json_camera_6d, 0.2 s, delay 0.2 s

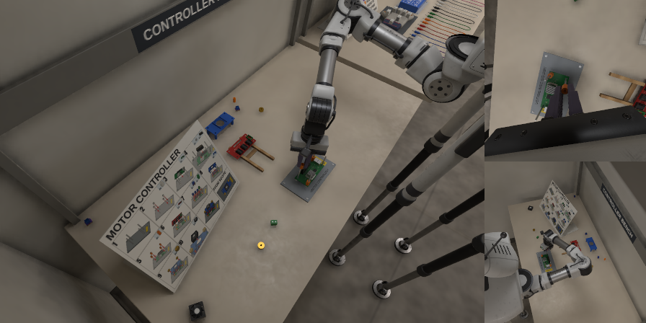R 206 7 955, -5 67 74, -99 -14 6, 11. Base. Camera 900, 2 -56 -83
{"arm": {"position": [0.206, 0.007, 0.955], "rotation": [-0.149, 0.729, -0.668, -0.988, -0.144, 0.063], "gripper": 0.011}, "base": [0.000, 0.000, 0.000]}

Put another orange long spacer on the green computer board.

{"arm": {"position": [0.205, 0.016, 0.969], "rotation": [-0.149, 0.729, -0.669, -0.987, -0.145, 0.062], "gripper": 0.000}, "base": [0.000, 0.000, 0.000]}
